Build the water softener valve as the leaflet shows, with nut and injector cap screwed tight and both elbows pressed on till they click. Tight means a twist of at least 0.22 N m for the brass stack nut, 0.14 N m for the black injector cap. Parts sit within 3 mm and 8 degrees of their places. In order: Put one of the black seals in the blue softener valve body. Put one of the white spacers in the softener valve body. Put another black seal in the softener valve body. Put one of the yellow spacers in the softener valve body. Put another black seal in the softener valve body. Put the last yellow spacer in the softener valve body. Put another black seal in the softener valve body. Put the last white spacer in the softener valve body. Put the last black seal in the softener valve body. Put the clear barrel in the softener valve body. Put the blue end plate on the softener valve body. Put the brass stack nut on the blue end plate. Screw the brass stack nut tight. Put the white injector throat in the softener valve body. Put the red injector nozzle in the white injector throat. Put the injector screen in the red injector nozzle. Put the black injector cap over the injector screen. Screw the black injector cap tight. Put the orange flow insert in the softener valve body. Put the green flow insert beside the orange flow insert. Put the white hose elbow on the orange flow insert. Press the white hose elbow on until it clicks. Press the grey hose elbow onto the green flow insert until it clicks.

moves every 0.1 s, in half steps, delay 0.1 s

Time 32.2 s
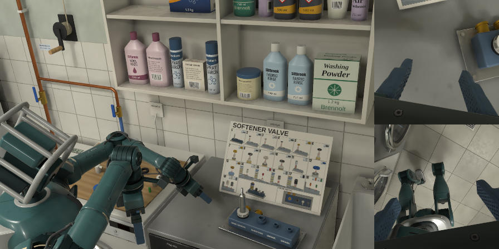C526 R451684479500600500520500402110e429643409 L493741591549581531555499416068e413698627

L395504569501464502500
L394504567501464502500
L394504567498464501500
L396506566498464501500
L397506568501466502500
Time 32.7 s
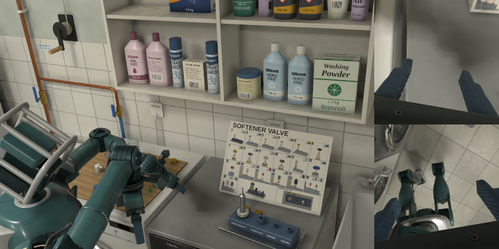C526 R451684479500600500520500402110e429643409 L467742608537582544578499437068e393698637

L396506566501466502500
L394504567501464502500
L394506567501464502500
L396506566500464500500
L395506564500466500500
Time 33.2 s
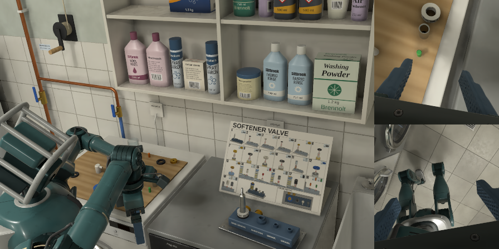C526 R451684479500600500520500402110e429643409 L440744625522582553593499463068e368697641

L395506562501466502500
L397508562501466502500
L397508564500464500500e396484469
L397508562500464500500e402490462
L397508562500466500500
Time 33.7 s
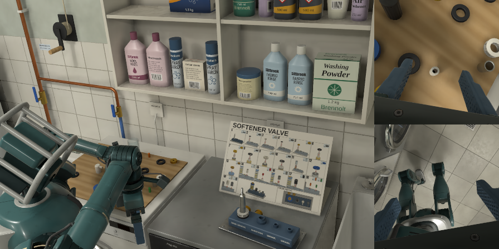C526 R451684479500600500520500402110e429643409 L413746642504582557600499494068e340693636

L397510562501466502500
L397510562501466502500
L397510562500466500500
L397510562500466500500e443492452
L396512560500466500500e455496456
